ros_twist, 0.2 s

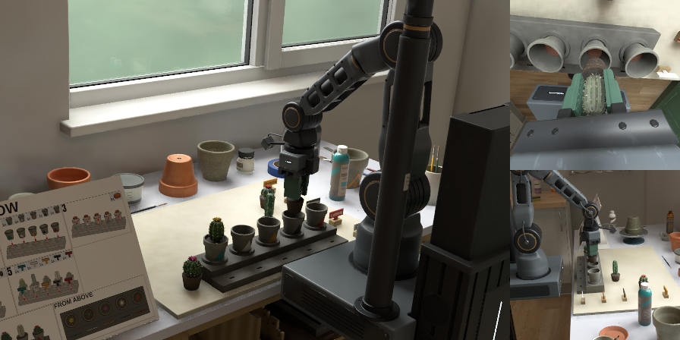R 332 18 160, -1 0 -100, 28 -96 0, 25. Base. Camera -858 1238 846, 69 -63 -35, -65 -75 7

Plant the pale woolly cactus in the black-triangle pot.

twist: {linear: {x: 0.004, y: 0.001, z: -0.066}, angular: {x: 0.00, y: 0.00, z: 0.00}}
gripper: {position: 0.000}
cmd_vel: {linear: {x: 0.000, y: 0.000}, angular: {z: 0.00}}
